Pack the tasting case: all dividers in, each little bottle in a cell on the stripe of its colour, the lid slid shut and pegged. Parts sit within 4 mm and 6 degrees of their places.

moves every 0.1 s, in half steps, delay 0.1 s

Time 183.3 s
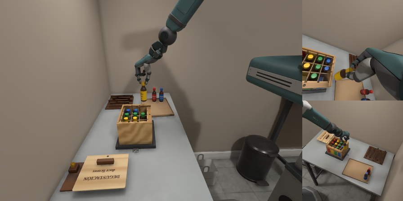C525 R486553418500600500410499544006t515532624i516561626m507544568e567437385

R499500386498480500500
R500500406500482500500
R500500428500486498500
R499500452498492500500
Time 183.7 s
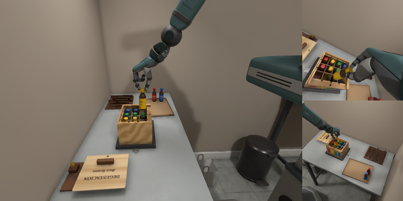C525 R486553399500600501405499532006t515532624i516561626m507544568e567432375

R498498470498496500500
R499498486
hold
hold
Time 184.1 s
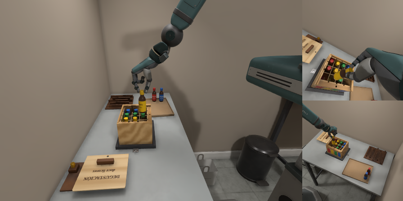C525 R486553392500600500404500528006t515532624i516561626m507544568e567431372

hold
hold
hold
hold
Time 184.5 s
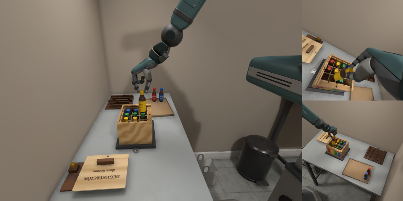C525 R486553392500600500404500528006t515532624i516561626m507544568e567431372

R500516500
R500536500
R500548500
R502552500
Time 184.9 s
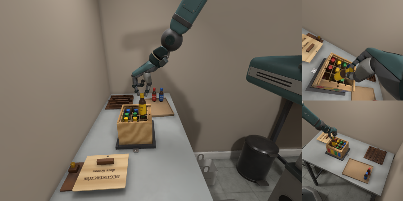C525 R486557392500600500404500528006t515532624i516561626m507544568e565434373

R504554500
R502550500500502502500
R502536502492512505500
R502524502484526507500
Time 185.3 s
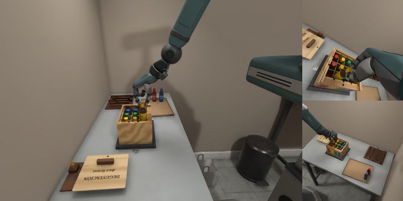C525 R486569392499600499405500530006t515532624i516561626m507544568e560441374

R504520504475538512500
R504524504469546518500
R506530504467550522500
R506532506466548524500
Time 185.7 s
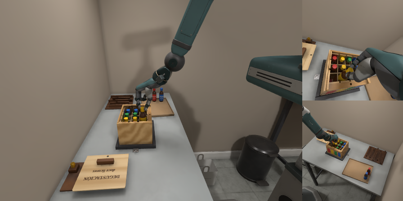C525 R486574392486597482417499556006t515532624i516561626m507544568e557445376

R506534504470542526500
R506534504474536526500
R504530502483522517500
R502526500494508508500t501503499i500497499
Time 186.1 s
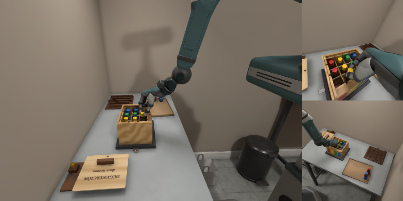C525 R486581392462588470437500578006t515532624i516561626m507544568e553452379

R500520500t500501500i500499500
R502514500500500500500t500499500i500501500
Rt500497500i500503500
Rt500497500i500504500
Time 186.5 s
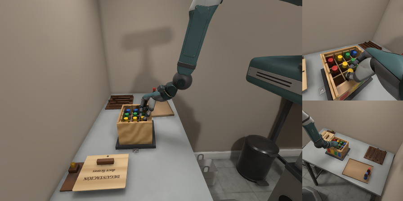C525 R486585392461587469438500579008t515531625i515562626m507544568e551457379

Rt500497500
hold
R500498500
R500482500
R502466506t500498500i500502500m500500501
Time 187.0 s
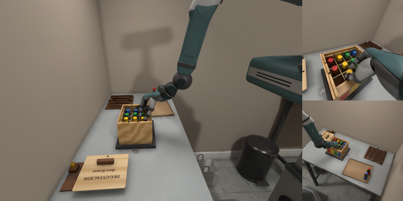C525 R486585392461587469438500579012t515528624i515566626m507544568e551457379

R506468530504502498500m500500502
R510480559508502495500
R513484587511504491500m499500502
R515484607513504489500m499500502
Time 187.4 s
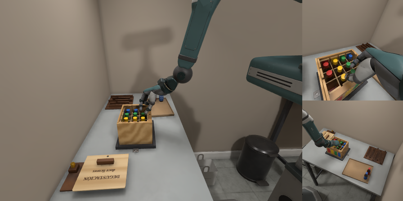C525 R487579398462588472439498579015t515526624i515568626m507544570e555452382

R519484615515504487500m500500502
R521486619513502487500m500500502
R521490621513502485500m500500502
R521494621513500485500m500500502
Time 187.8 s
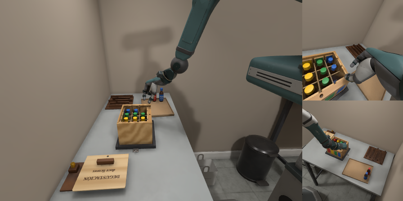C525 R491576422469593482441496581015t515526624i515568626m506544572e560450391

R521498619513500485500
R521498621511500487500
R521500621511498487500
R521504621511498485500
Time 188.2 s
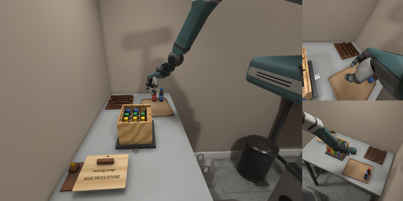C525 R495576447480597490440496580015t515526624i515568626m506544574e565453401

R521508621509496485500
R521510619509496485500
R521512618509496487500
R519514609509494487500
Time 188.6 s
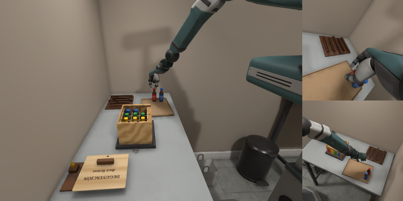C525 R499577469490599495438498579015t515526624i515568626m506544574e568463411

R515512585507496490500
R511508557504498494500
R506502532502498496500
R503500514
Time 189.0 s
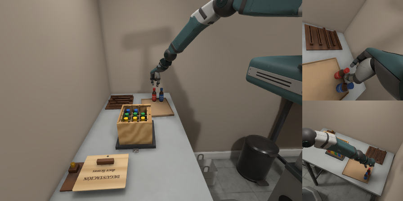C525 R502580491499600499435500576015t515526624i515568626m506544574e571474418

hold
R502500502
hold
hold
hold
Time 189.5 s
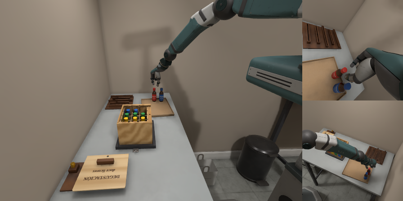C525 R503580492500600500435500576015t515526624i515568626m506544574e571476419

R490514499
R484530501500498500500
R488534501
R494524500t500505500i500493500
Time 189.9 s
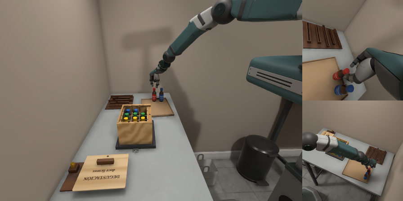C525 R501584493500600500434500576015t515526624i515568626m506544574e570480419

R500516498
R500510500t500505500i500493500
R500506500t500504500i500493500
Rt500501500i500496499
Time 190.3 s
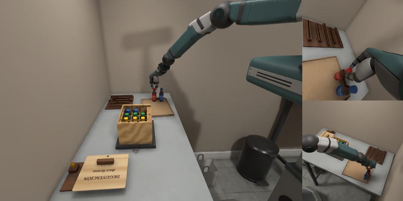C525 R500587493500600500434500575008t515530624i515562626m506544574e570484419

Rt501504499i501495498m500500498
Rm500500497
R500498500t501507498i501494498m500500497
R500482500t500506499m500500497
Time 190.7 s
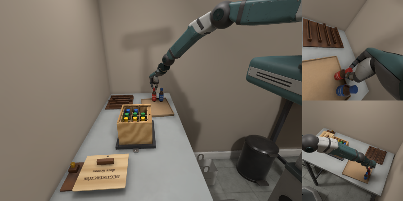C525 R500587493500600500434500575007t515530625i516560626m506544572e570484419

R500468498
R500474492
R499486482500498500500
R494482466500496500500
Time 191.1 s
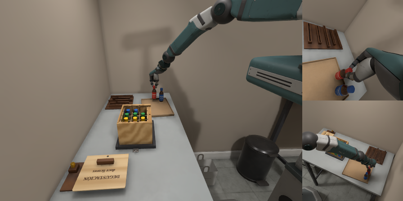C525 R500583491500600500434500575007t515530625i516560626m506544570e570480418

R491468447500492500500
R491454425500490500500i501494499m500500498
R490446409500488500500
R488442399500488500500
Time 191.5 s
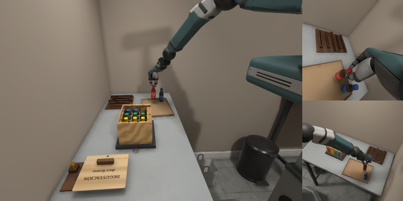C525 R499576479500600500430500571007t515530625i516560626m507544569e569468414

R487442393498486500500
R485442389498484498500
R485442387498484498500
R485446385498484500500
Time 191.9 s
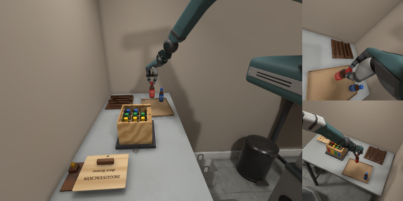C525 R496564457500600501423500563007t515530625i516560626m507544568e568450403

R483452385500482500500
R483464381500480500500
R483474379498480498500
R482486377498480498500
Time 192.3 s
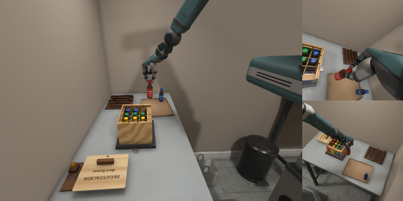C525 R493555433499600501415499552007t515530625i516560626m507544568e570438391

R482494375498478500500
R482500373498478500500
R482500375498478500500
R485500383500478500500
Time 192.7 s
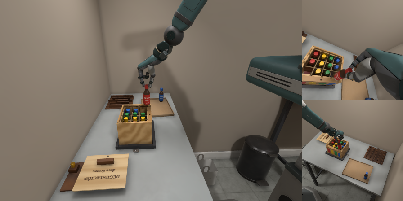C525 R490554410500600500408500540007t515530625i516560626m507544568e569432380

R486498395500478500500t502506498
R487498413500484500500
R490500431498488500500
R495500454498492500500
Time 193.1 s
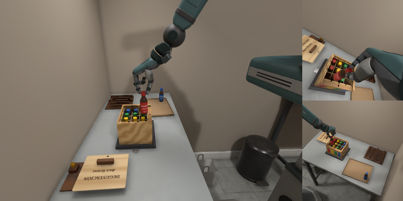C525 R487554387500600500403500525007t515530624i516560626m507544568e568431371

R498500474
R499498488500498500500
hold
hold
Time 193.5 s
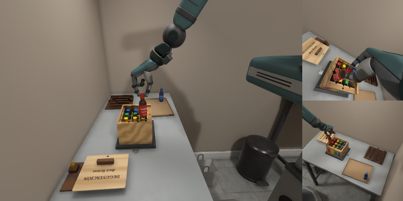C525 R487554383500600500403500522007t516530624i516560626m507544568e567430368

hold
hold
hold
hold
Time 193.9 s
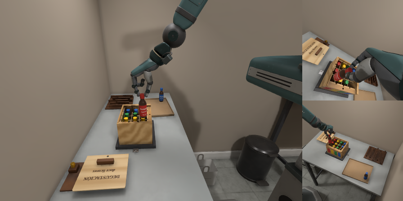C525 R487554383500600500403500522007t516530624i516560626m507544568e567430368

R496502502
R494508502
R496518502
R500528500
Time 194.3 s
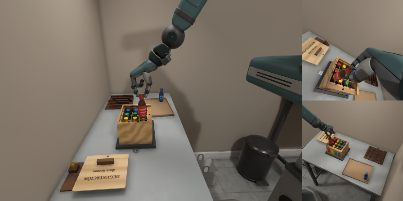C525 R486554383500600500403500522007t516530624i516560626m507544568e566431368

R502540498
R502550494
R502554496
R502550498500502502500
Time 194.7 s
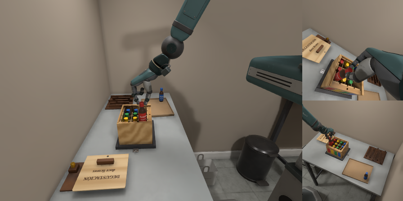C525 R486564382500600500402500522007t516530624i516560626m507544568e562436369

R502536502492512503500
R504524504484526507500
R506522506475538510500
R507526508469546514500
